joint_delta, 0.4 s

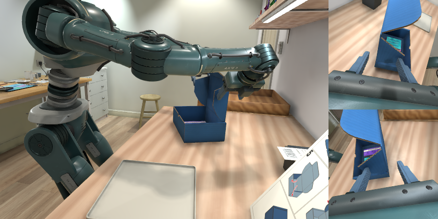R joints 73 31 -68 54 120 -83 -82, 580 -138 181, -11 75 -65, 99 15 0, 68. L joints 87 49 -99 84 137 -51 -68, 538 138 181, 9 -76 -64, -99 -13 2, 68. Torso joints 412. Base. Camera 333 -884 345, 2 96 -28, 100 -2 2

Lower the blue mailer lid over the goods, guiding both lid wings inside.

R487498504585468543572448 L522462474521478541554448 B500500500
